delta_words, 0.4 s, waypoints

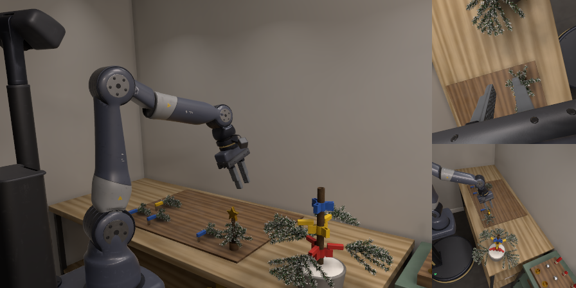R 73 333 1130, 31 95 4, -63 24 -74, 30. Base. Camera 590, -1 18 98, 100 4 0

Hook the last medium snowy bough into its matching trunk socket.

R left 73 down 34 away 131 tipaway 15 cw 19 tipleft 6 B500500500
